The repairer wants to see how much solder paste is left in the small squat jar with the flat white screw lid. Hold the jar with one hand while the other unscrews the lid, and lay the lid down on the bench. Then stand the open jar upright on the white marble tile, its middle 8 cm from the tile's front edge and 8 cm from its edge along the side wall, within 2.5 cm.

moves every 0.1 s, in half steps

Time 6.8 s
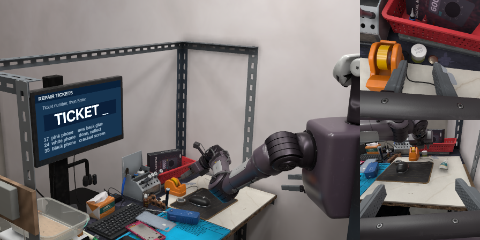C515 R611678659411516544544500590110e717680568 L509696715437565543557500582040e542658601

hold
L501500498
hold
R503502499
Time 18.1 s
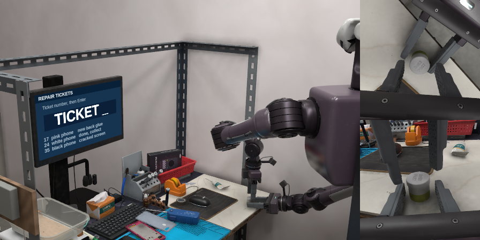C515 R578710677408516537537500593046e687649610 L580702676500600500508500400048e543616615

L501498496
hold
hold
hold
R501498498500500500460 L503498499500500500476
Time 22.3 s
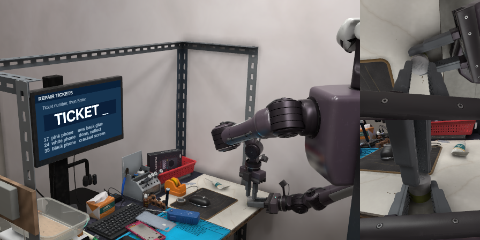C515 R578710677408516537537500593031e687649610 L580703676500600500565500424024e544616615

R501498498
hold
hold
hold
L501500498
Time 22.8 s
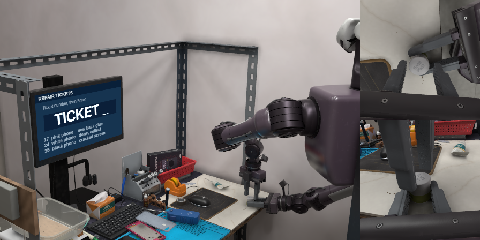C515 R578710677408516537537500593031e687649610 L580703676500600500565500424042e544616615

L501506498
L502512497e507498507
hold
L501502498
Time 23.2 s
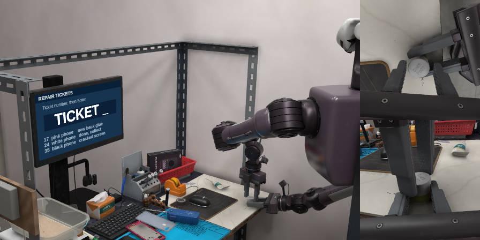C515 R578710677408516537537500593031e687649610 L580705676500600500565500424042e544616615

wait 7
L502498497500500500460
L501498498500500500460
L501498498500500500460
hold
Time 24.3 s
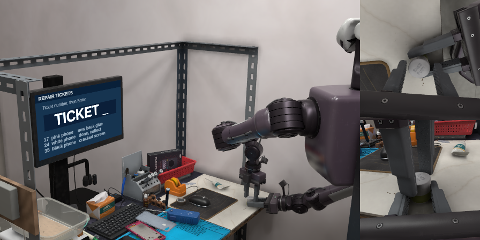C515 R578710677408516537537500593031e687649610 L580705676500600500565500424042e544616615

hold
L504498498500500500466
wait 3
L501498498
L501498498500490500500
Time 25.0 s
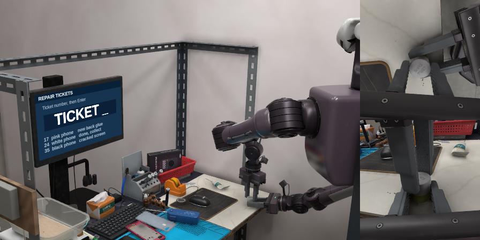C515 R578710677408516537537500593031e687649610 L580705676500600500565500424033e544616615

L501498498500474500500
L501498498500454500500e504494508
L501498498500436500500
L503498499500422500500e506496506
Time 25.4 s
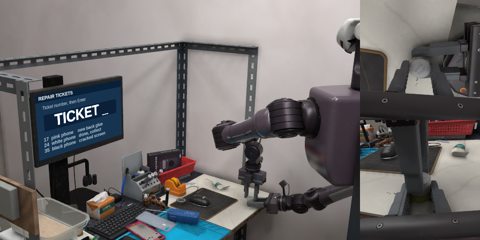C515 R578710677408516537537500593031e687649610 L580705676500600500582500443033e544616615

L502498497500410500500
L502498497500402500500e506504502
L502498497499400502500e507498504
L504498498499400502500
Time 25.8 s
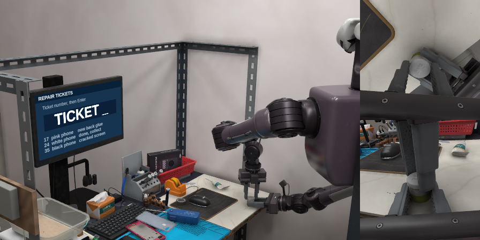C515 R578710677408516537537500593031e687649610 L580705676500600500600500508033e544616615

L504498498500400500500e507498504
L502498497500398500500
L501498498500400500500e506498506
L503498499500400500500e506496506
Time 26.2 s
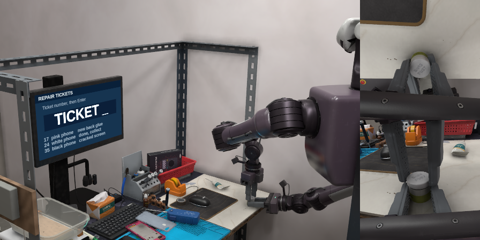C515 R578710677408516537537500593031e687649610 L580705676500600500560500580033e544616615

L503498499500400500500e507496507
L504498498500400500500
L504498498500400500500e507500504
L504498498500400500500e507494507
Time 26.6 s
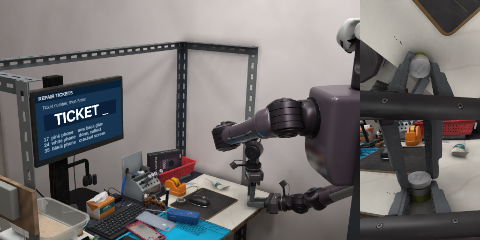C515 R578710677408516537537500593031e687649610 L580705676499600500488499599033e544616615

L503498499498400499500e507496507
L503498499498400499500e507500504
L503498499500398500500e505500503
R499498497502500501500 L503498499500398500500e506500502
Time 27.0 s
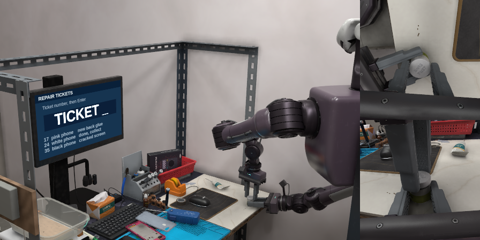C515 R578710677408516537537500593031e687649610 L580705676499600500423500564033e544615616

L503498499500400500500e506500502
L503498499501400498500e505498503
L503498499501400498500e503500502
L503498499500400500500
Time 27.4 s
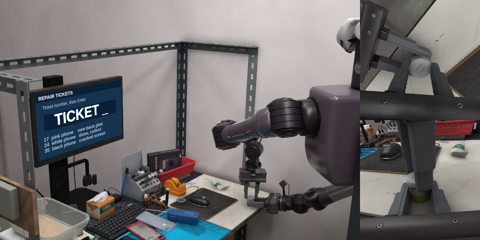C515 R578710677409516537538500593031e687649610 L580704676499600500400499493033e544615616

L503498499500400500500
L503496499501424498500
L501494498501464498500
L501492498502490501500
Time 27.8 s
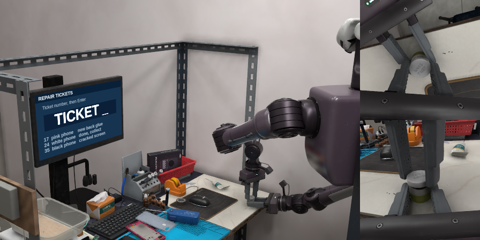C515 R578710677408516537538500593031e687649610 L580704676500600500418500443033e545618614

L501490498
L501492498
hold
hold
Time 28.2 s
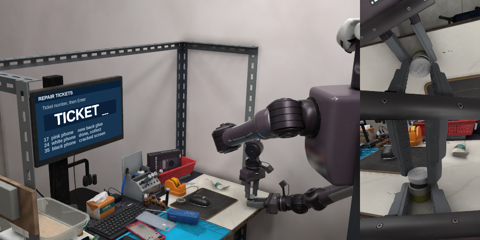C515 R578710677408516537537500593031e687649610 L580703676499600500418500443033e544618614

L491486489e487484501
L478476478498500499500e467470495
L458482462e450468481
L443498449e444480465
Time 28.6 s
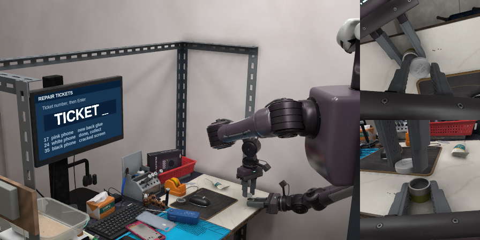C515 R578710677408515537537500593031e687649610 L575700672500600500418500443033e537613612

L441516448e450494457
L452530453
L473538472
L492542490
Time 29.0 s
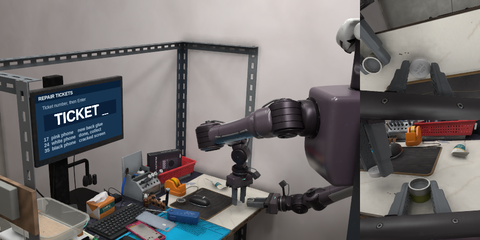C515 R578710677408516537537500593031e687649610 L565706663500600499418500443033e529613604

L501536498
L503524499
L501510498
hold
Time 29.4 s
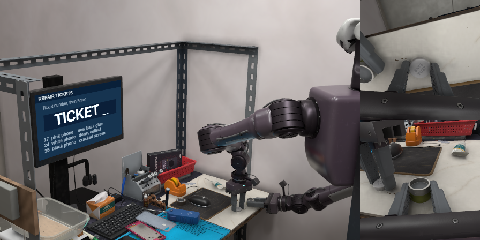C515 R578710677408516537537500593031e687649610 L565712663500600499418500443033e530615604

L501500498
hold
L502500497500500500513
hold
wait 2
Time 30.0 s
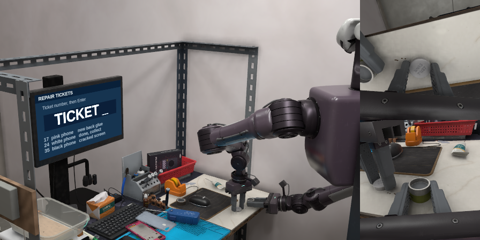C515 R578710677408516537537500593031e687649610 L564712663500600499418500443033e530615604

hold
hold
L503494499
L503474499503500499500
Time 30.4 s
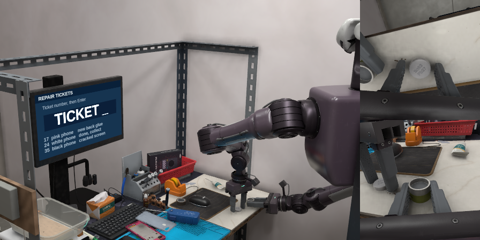C515 R578710677408516537537500593031e687649610 L565711663500600499418500443046e530615604

L500452500504500501500
L500436500510500499500
R503494499 L500428500516500501500
R504474498 L500432500519500501500
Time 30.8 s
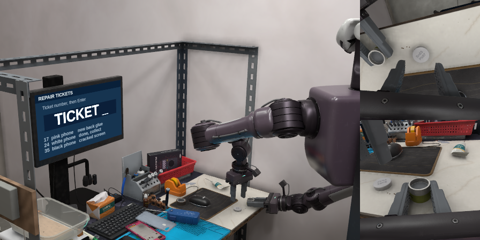C515 R578709677408516537537500593031e687649610 L564697663500600509418505443046e524611599

R502448501500502500500 L502442501517500500500
R509436518500506500500 L503466499510500499500
R516436540500514500500
R527460571502524501500
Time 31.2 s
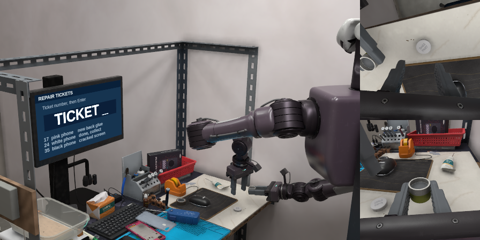C515 R579697681411516542542500591031e695649611 L564691663500599515418509443046e520608595

R532490589502530501500
R527522578500526500500
R515542553500518500500
R507550526500510500500
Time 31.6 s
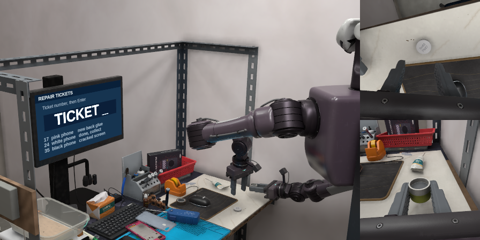C515 R584702699420516558559500581031e687648612 L564692664500599515418509443046e520608595

R502544508 L501498498
R500534500
R501522498
R502510497
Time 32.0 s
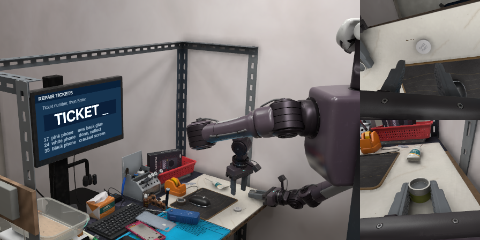C515 R584710699420516559559500581031e676646613 L564692664500599515418509443046e521608595

hold
hold
R504500498500500500523
hold
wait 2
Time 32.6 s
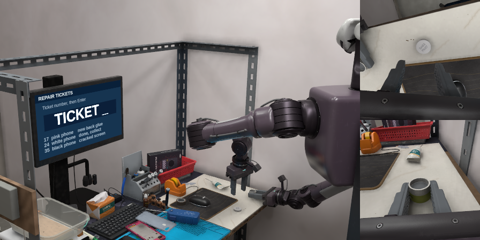C515 R584710699420515559559500581031e675645613 L564692664500599515418509443046e521608596

hold
hold
R501496496
hold
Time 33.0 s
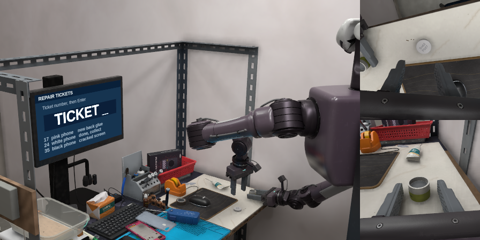C515 R584710699421516559559500580054e675645613 L564692664500599515418509443046e521608596

R506496494
R523494484
R544490470
R562486455
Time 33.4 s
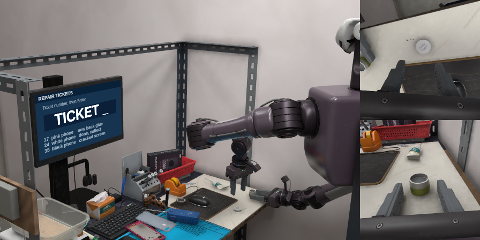C515 R587710697421516559559500580054e685649611 L564692664501599515418509443046e520608596

R566478448
R561476452e583512462
R547478462
R526488479
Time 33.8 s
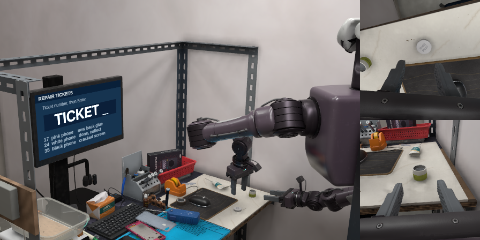C515 R600705687421516559560500580054e705652602 L564692664500599515418509443046e521608596

hold
hold
hold
hold
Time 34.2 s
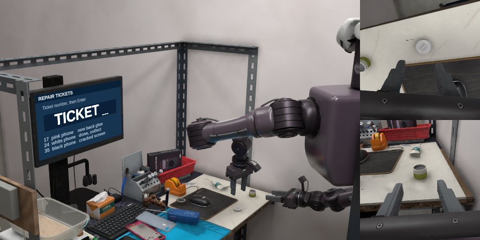C515 R602705686421516559559500580054e706652602 L564692664500599515418509443046e521608596

hold
R504498498
hold
hold
hold
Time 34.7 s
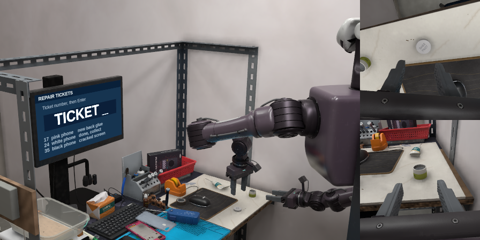C515 R602705686421516559559500580054e706652602 L564692664500599515418509443046e521608596

hold
hold
hold
hold
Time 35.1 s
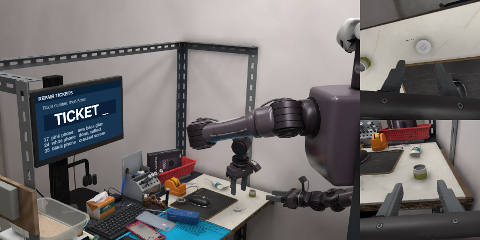C515 R602705686421516559559500580054e706652602 L564692664500599515418509443046e521608596

hold
hold
hold
hold
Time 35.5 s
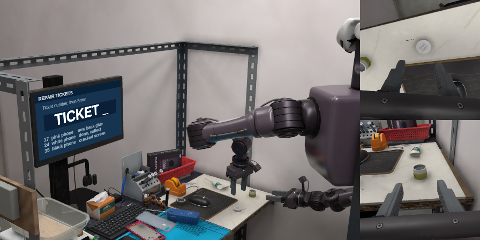C515 R602705686421516559559500580054e706652602 L564692664500599515418509443046e521608596

done
